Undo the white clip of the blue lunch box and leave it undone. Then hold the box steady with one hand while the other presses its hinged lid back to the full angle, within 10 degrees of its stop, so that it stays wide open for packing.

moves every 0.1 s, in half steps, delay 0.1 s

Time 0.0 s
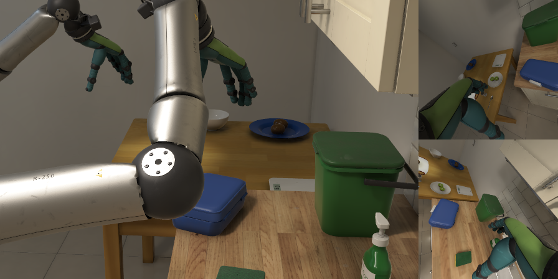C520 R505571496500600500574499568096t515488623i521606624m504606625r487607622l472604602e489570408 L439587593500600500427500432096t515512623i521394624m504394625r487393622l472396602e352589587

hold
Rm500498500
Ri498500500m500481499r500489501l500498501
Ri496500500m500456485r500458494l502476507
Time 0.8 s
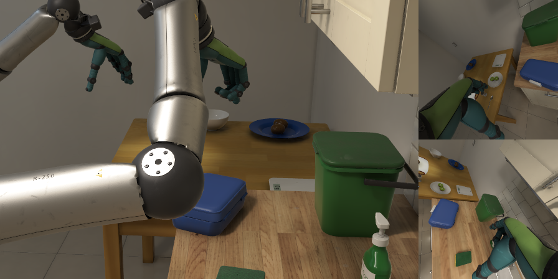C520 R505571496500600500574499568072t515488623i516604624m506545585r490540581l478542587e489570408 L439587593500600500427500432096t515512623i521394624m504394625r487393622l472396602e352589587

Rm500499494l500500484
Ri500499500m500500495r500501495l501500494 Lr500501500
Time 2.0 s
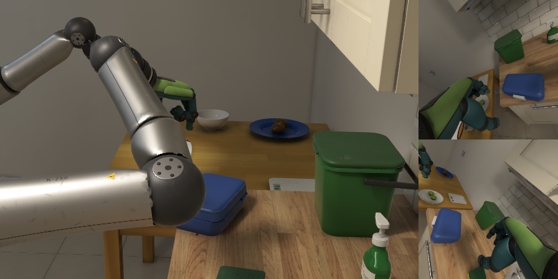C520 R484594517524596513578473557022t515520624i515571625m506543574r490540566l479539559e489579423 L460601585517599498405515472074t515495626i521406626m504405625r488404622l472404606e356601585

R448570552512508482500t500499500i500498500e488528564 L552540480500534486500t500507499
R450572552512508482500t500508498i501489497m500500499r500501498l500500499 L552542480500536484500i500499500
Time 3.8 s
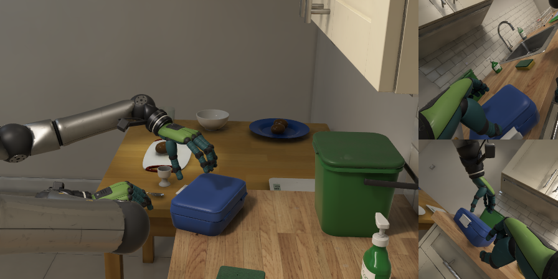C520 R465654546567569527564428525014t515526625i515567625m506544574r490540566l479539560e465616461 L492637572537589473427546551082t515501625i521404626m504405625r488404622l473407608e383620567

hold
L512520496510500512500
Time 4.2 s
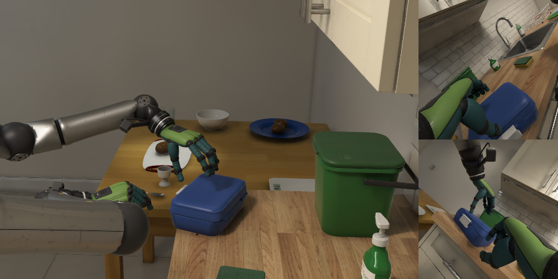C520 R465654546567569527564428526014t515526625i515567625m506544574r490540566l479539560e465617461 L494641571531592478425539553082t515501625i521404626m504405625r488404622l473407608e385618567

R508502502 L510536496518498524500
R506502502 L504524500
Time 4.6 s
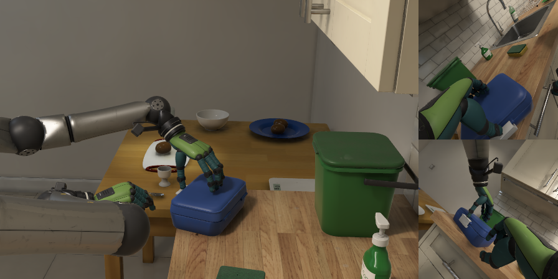C520 R466654547567569527564428526014t515526625i515567625m506544574r490540566l479539560e466617461 L495647571519597487420523556082t515502625i521404626m504405625r488404622l473407608e392614564

R510502504 L488520506492500488500
R510504504 L484520508490500486500t499497500
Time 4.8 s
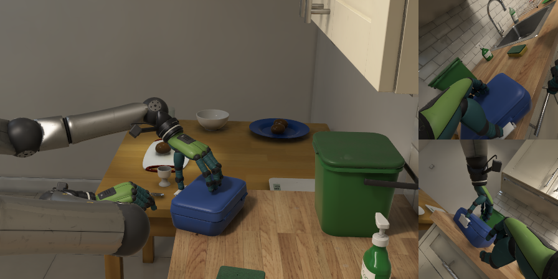C520 R467655547567569527564428526014t515526625i515567625m506544574r490540566l479539560e466617460 L494647571522597486421526556085t516504624i521404626m504405625r488404622l473407608e390615564

R508502502 L482510508488500486500
R506502502 L482492508486500480500
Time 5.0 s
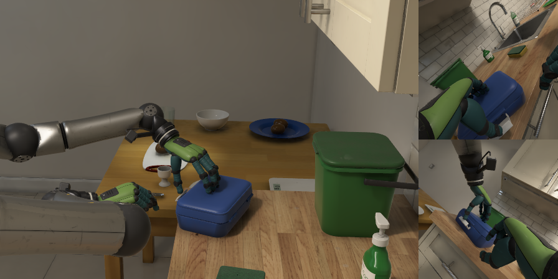C520 R468655548567569527564428526014t515526625i515567625m506544574r490540566l479539560e466617460 L493649572526595482422532554082t515502624i521404626m504405625r488404622l473407608e387618565

R508502502498500500500 L486480508482500474500
R506502502 L494476506480500474500
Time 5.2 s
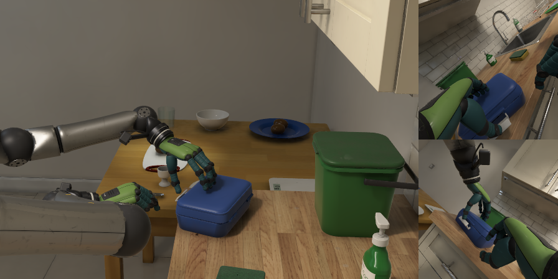C520 R469655548567569527564428526014t515526625i515567625m506544574r490540566l479539560e466617460 L491648573534591477425541552082t515501624i521404626m504405625r488404622l473407608e384622566

R504500502 L502476504480500474500
L504482502482500474500
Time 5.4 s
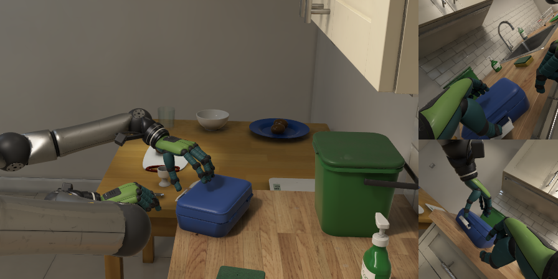C520 R469655548567570526564428526014t515526625i515567625m506544574r490540566l479539560e466617460 L491645573543585470430552549082t515501624i521404626m504405625r488404622l473407608e382625566

R502500502 L502488502484500476500
L502494500490500486500
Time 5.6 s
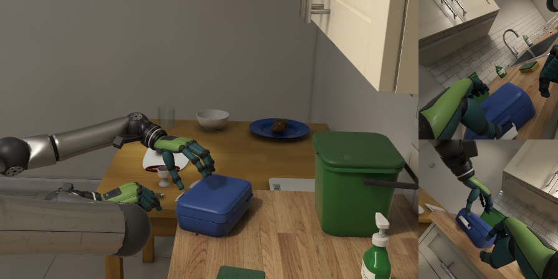C520 R470655548567570526564428526014t515526625i515567625m506544574r490540566l479539560e466617460 L492643573551578465436562545082t515501624i521404626m504405625r488404622l473407608e381627564

L502500498494500494500
hold
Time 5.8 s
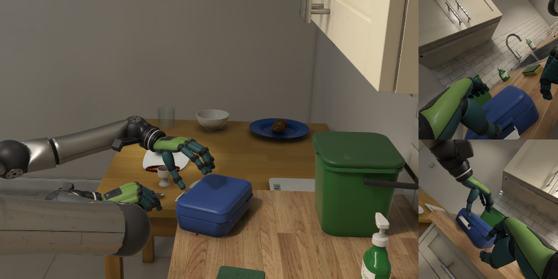C520 R470655548567570526564428526014t515526625i515567625m506544574r490540566l479539560e466617460 L492642573555575462439567543082t515501624i521404626m504405625r488404622l473407608e381629563

hold
hold
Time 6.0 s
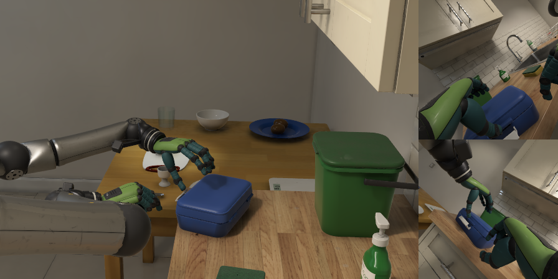C520 R470655548567570526564428526014t515526625i515567625m506544574r490540566l479539560e466617460 L492642573555574462439567543082t515501624i521404626m504405625r488404622l473407608e381629563

R502500498 L504506498500502500500
R506500498 L510512498
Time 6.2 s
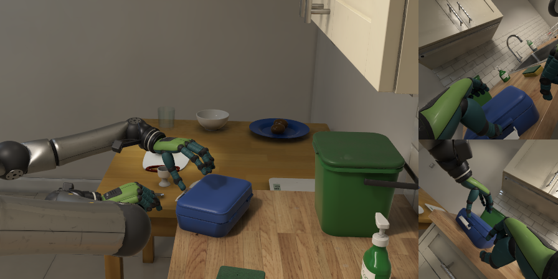C520 R470655548567570526564428526014t515526625i515567625m506544574r490540566l479539560e466617460 L492642573555574462439567543082t515501624i521404626m504405625r488404622l473407608e381629563

R508500498 L508512498500502500500
R506500500 L502510498
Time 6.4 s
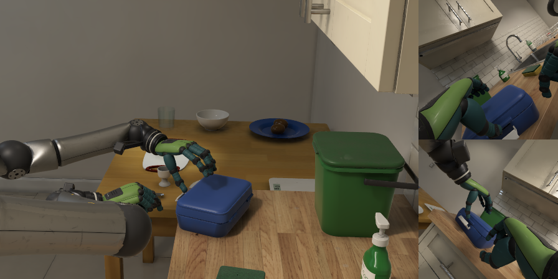C520 R471655548567570526564428526014t515526625i515567625m506544574r490540566l479539560e466617460 L494644572555574461440567543082t515501624i521404626m504405625r488404622l473407608e383629562

R504500500 L498514502
R506500500 L496522502
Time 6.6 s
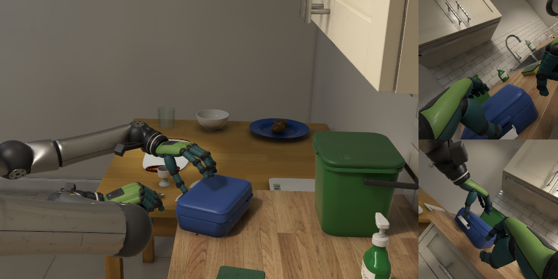C520 R471655548567570526564428526014t515526625i515567625m506544574r490540566l479539560e467617459 L494645572554574461440567544082t515501624i521404626m504405625r488404622l473407608e384628562

R508500498 L496522502
R506500498 L498518500t500501500
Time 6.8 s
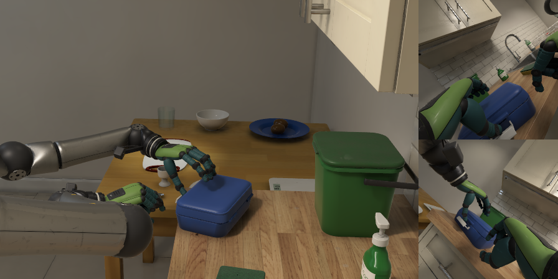C520 R472655548567570526564428526014t515526625i515567625m506544574r490540566l479539560e467617459 L493648573554574461440567544081t515501624i521404626m504405625r488404622l473407608e384629561

R506500498 L502506498
R506500500502500500500 L506498496
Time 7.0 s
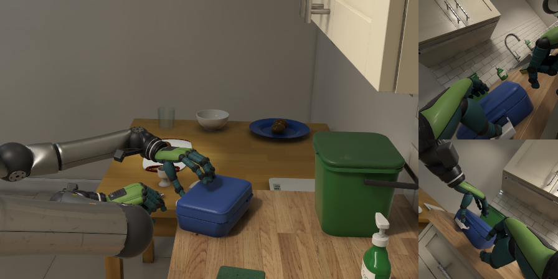C520 R473655548567570526564428526014t515526625i515567625m506544574r490540566l479539560e467616458 L493649572554574461440567544082t515502624i521404626m504405625r488404622l473407608e384629561

R506498498 L510498496
R506500498 L512506494
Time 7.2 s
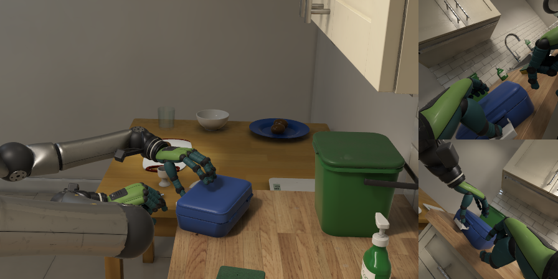C520 R473655548567569527564428526014t515526625i515567625m506544574r490540566l479539560e467616458 L494649572554574461440567544082t515502624i521404626m504405625r488404622l473407608e384629561

R506500498 L512506494
R506500498 L510502496
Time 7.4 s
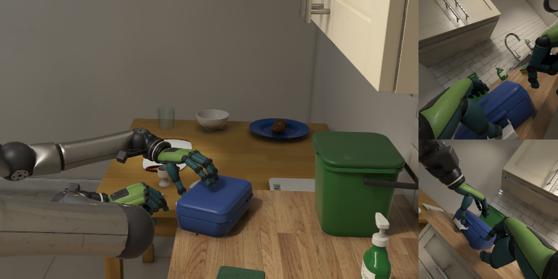C520 R474655547567569527564428526014t515526625i515567625m506544574r490540566l479539560e468616458 L495650571554574461440567544082t515502624i521404626m504405625r488404622l473407608e386629560

R506500500 L506494500
R506500500 L502484500498500496500e496496508
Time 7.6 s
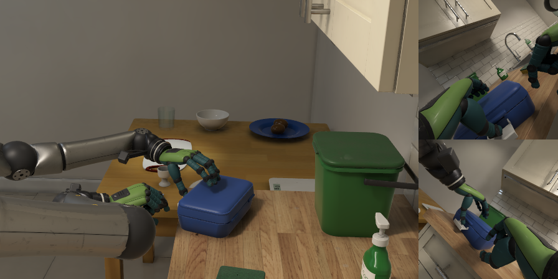C520 R475655547567569527564428526014t515526625i515567625m506544574r490540566l479539560e468616457 L496650571554574461440567544083t515502624i521404626m504405625r488404622l473407608e387628559

R506500500 L498474502494500492500
R506500500 L498470502492500488500
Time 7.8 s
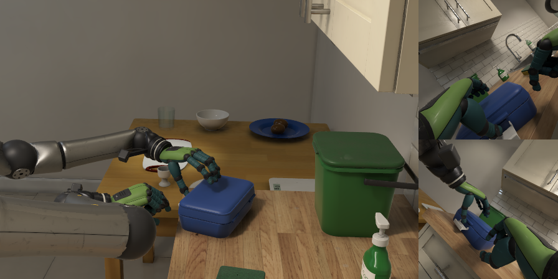C520 R475655547567569527564428526014t515526625i515567625m506544574r490540566l479539560e468616457 L496647571556573460441568543083t515503624i521404626m504405625r488404622l473407608e387627560

R510500500 L500464502488500484500
R512500502e504492500 L502460502486500482500t500499501
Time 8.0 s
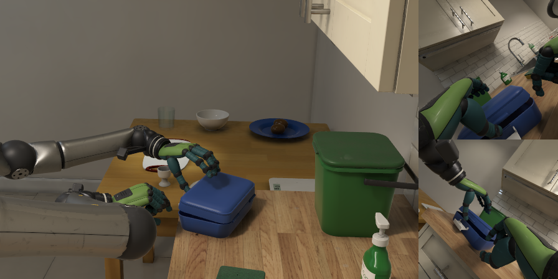C520 R477655547567569527564428526014t515526625i515567625m506544574r490540566l479539560e469616457 L496642571560567457446574539083t515503624i521404626m504405625r488404622l473407608e386628560

R516500506 L502460500486500482500
R518500508 L504462500486500482500
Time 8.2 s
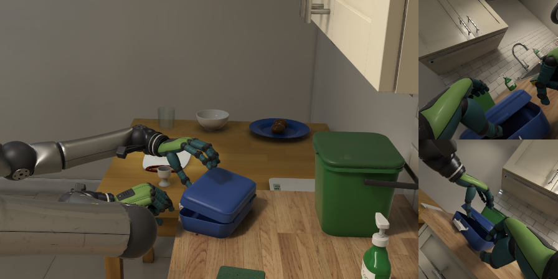C520 R478655548567569527564428526014t515526625i515567625m506544574r490540566l479539560e469616457 L497639572564562454450579536083t515503624i521404626m504405625r488404622l473407608e386628560

R520500508 L506470500490500486500t500498500
R522500508 L508476498492500490500
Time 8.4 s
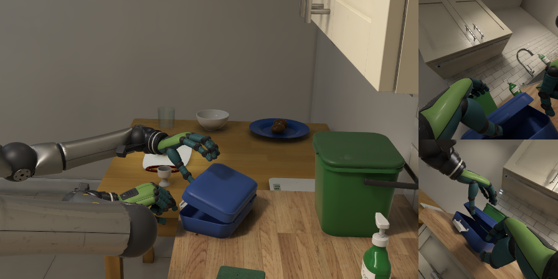C520 R480655548567569527564428526014t515526625i515567625m506544574r490540566l479539560e469615457 L497634572568555451455583532083t515503625i521404626m504405625r488404622l473407608e387629559

R520502508 L506482498494500492500
R518504506 L504488498t500499500
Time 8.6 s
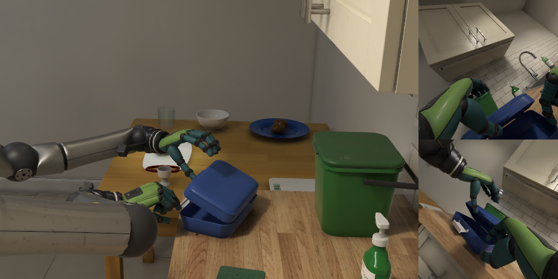C520 R482655549567569527564428526014t515526625i515567625m506544574r490540566l479539560e469615457 L498632571569552450458586530082t515502625i521404626m504405625r488404622l473407608e388628558

R512510504
R506516504 L502498500
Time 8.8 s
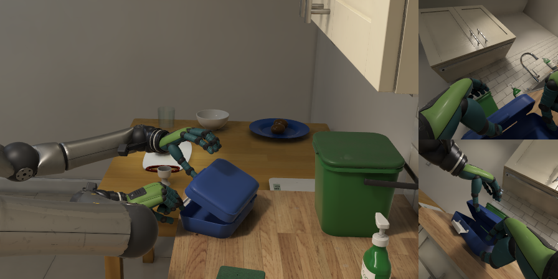C520 R484656550567569527564428526014t515526625i515567625m506544574r490540566l479539560e469615456 L498631571570551450459586530082t515501625i521404626m504405625r488404622l473407608e388628558

R504518502
R504518502e496502504
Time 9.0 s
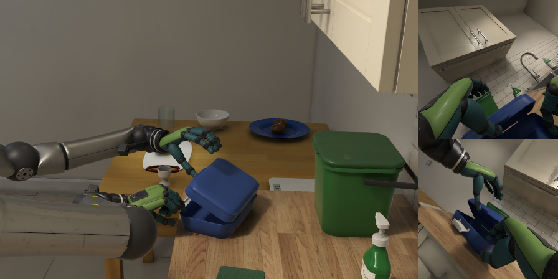C520 R485658550567569527564428526015t515526625i515568625m506544574r490540566l479539560e469616457 L498631571570551450459586530082t515501625i521404626m504405625r488404622l473407608e389628558

hold
Lt500500499
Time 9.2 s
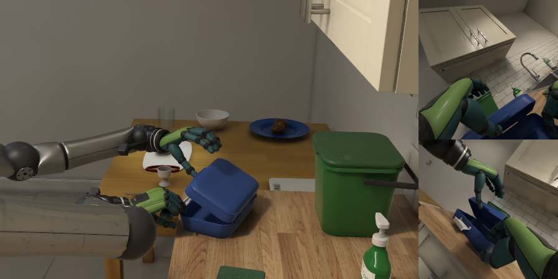C520 R485660550567569527564428526015t515526625i515569626m506544574r490540566l479539560e469616457 L499631571570551450459586530082t515501625i521404626m504405625r488404622l473407608e389628558

R498502500i500498500
Lt500501500
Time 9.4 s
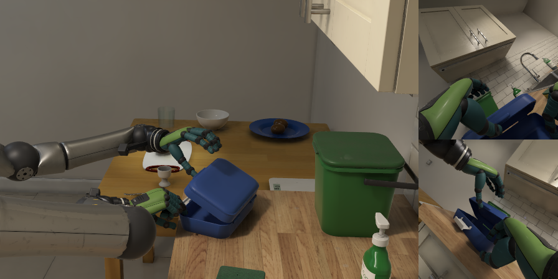C520 R485660551567569527564428526015t515526625i515569625m506544574r490540566l479539560e469616457 L499631571570551450459586530082t515501624i521404626m504405625r488404622l473407608e389628558

R500500500i500497500
hold
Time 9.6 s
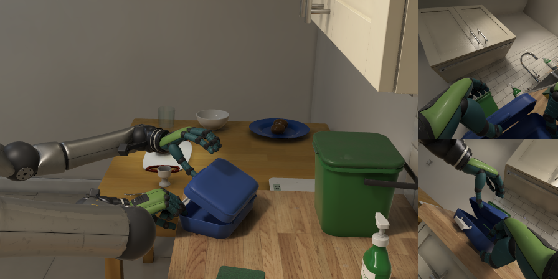C520 R485660551567569527564428526015t515526625i515568626m506544574r490540566l479539560e468616457 L499631571570551450459586530083t515502624i521404626m504405625r488404622l473407608e389628558

Lt500499500
Rt500505500 L500500500500502500500
R500498504t500506500 L504500504500508500500
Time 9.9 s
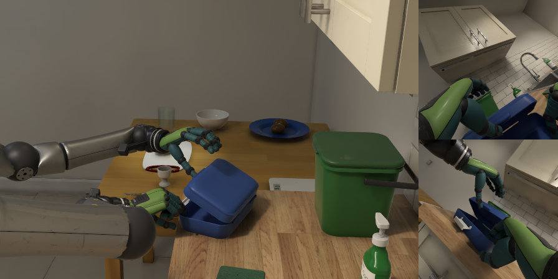C520 R485660551567569527564428526014t515526625i515567626m506544574r490540566l479539560e468616457 L498631571570551450459586530083t515503624i521404626m504405625r488404622l473407608e389628558

R502496508t500506500i500499500 L506496506500514500500
R504496508t500506500 L504492502
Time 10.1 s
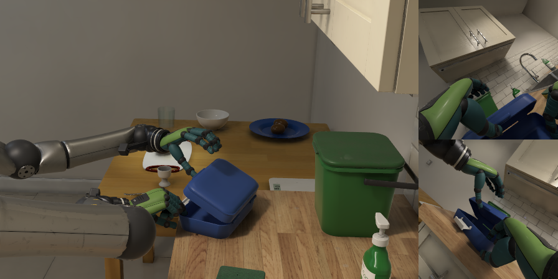C520 R485660551567569527564428526011t515530625i515567626m506544574r490540566l479539560e468616457 L499631571569551448460586531082t515502624i521404626m504405625r488404622l473407608e391625558

Rt500506500 L504490498
R500498502t500506500 L506488496500500500500
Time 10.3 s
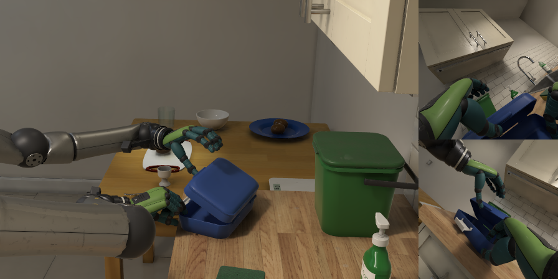C520 R485659552567569527564428526007t515533625i515567626m506544574r490540566l479539560e468616458 L499630572567550445461586532083t515502624i521404626m504405625r488404622l473407608e395619558

Rt500506500 L512480494
Rt500506500 L518474490500496500500
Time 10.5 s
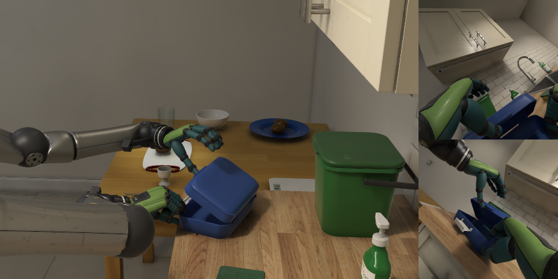C520 R485659552567569527564428526003t515537625i515567626m506544574r490540566l479539560e468616458 L500628571567550445461586532083t515502624i521404626m504405625r488404622l473407608e396618558

Rt500503499i500496499 L526470486500492500500
Rt501506497i501490498m500500499r500500499l500500499 L534468482500484500500t499499501
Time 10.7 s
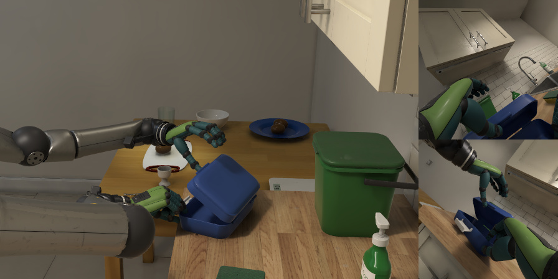C520 R485659552567569527564428526000t515540625i515567626m506544574r490540566l479539560e468616458 L502626570567550446461586532083t515502624i521404626m504405625r488404622l473407608e396618558

Rt500502500i500496500m500500501r500501500 L544460478500478500500
Rr500501500 L552464474502476500500t500499500
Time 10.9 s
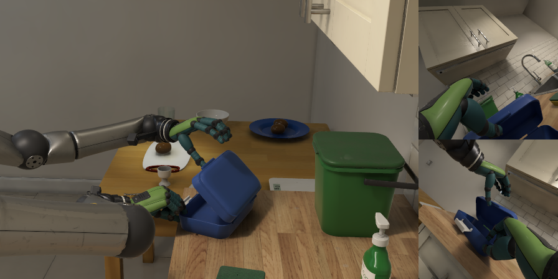C520 R485659552567569527564428526000t515543624i515563625m506544574r490540566l479539560e468616458 L506622568570551450459586530083t515502624i521404626m504405625r488404622l473407608e395621557

Rt500503499i500497499m500500499 L558466470502474500500e504514486
Rt501510495i502490496m500500497r500500497l500501498 L562474468500472502500
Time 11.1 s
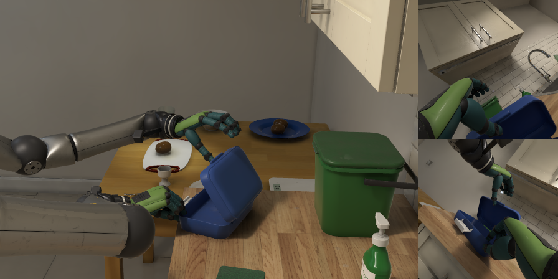C520 R485659552567569527564428526000t515543625i515562626m506543575r490541566l479539559e468616458 L512618566574551456456586526082t515502625i521404626m504405625r488404622l473407608e395623555

Rt502515493i503485494l501500497 L560480468500472502500t500501500
Ri502487495m500500497r500500497l501501497 L560486468500472500500
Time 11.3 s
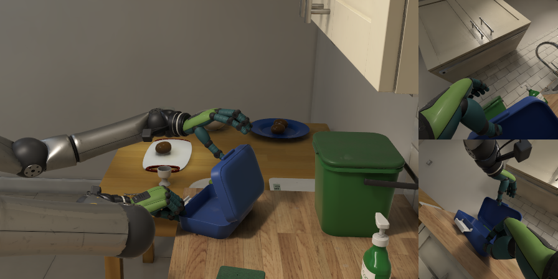C520 R485659552567569527564428526000t515545624i516560625m506544573r490541565l478539559e468616458 L518615563578552464453585522082t515501624i521404626m504405625r488404622l473407608e396624553

Rm500500497r500500497l501501498 L558494470500474500500
Rm500500497r500500497l501501498 L552500474502476500500
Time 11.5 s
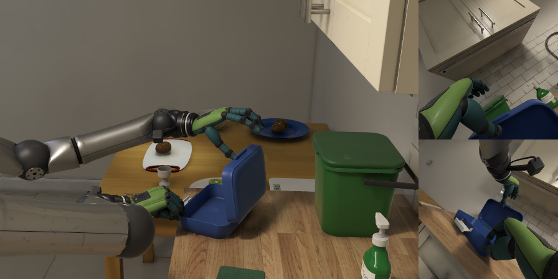C520 R485659552567569527565428526000t516546623i516559624m506544571r490541563l479540556e468616458 L525613560581552472450585517082t515502624i521404626m504405625r488404622l473407608e399624550

Rm500500497l500500498 L544502478502480500500
Rm500500497r500500497l500500498 L534506482500484500500
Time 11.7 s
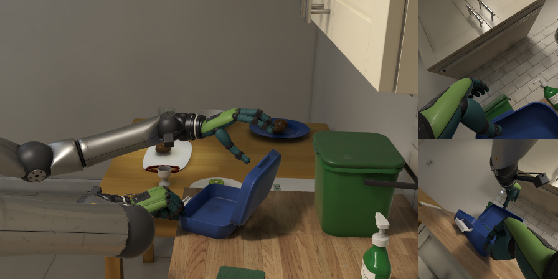C520 R485659552567569527565428526000t516546623i516559624m506544570r490541561l479540555e468616458 L531613557583553480449585513083t515502624i521404626m504405625r488404622l473407608e402624547

L526506486500488500500
Rm500500497r500501497l500501498 L518506492502492502500
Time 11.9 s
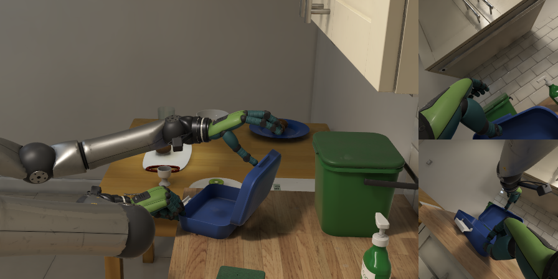C520 R485659552567570527565428526000t516546623i516559624m506544568r490541560l479540554e468616458 L535614555584553485448585509083t515502625i521404626m504405625r488404622l473407608e404623544

L510502494500494500500
R500500502 L504500498500498500500t500499500
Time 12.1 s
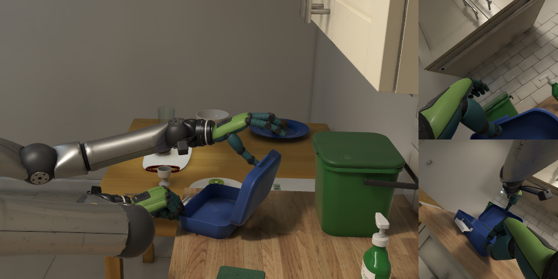C520 R485659552567569527565428526000t516546623i516559624m506544566r490541558l479541553e468616458 L538614554584553488447585508083t515503624i521404626m504405625r488404622l473407608e405623543

Rm500501498r499501498l500501499
R500500500 L500498500500500500500
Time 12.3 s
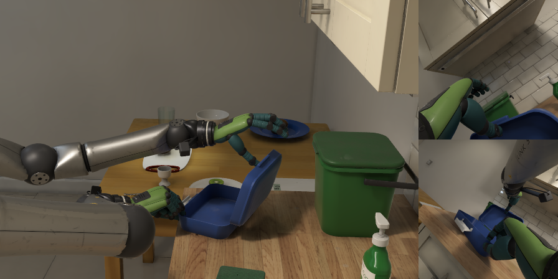C520 R486659552567569527565428526000t516546623i516559624m506544565r490541557l479541552e468616458 L538615554584553489447585507083t515503624i521404626m504405625r488404622l473407608e405623543

L500500500t500498500
Rt501509496i502491497r500501500 L498498502
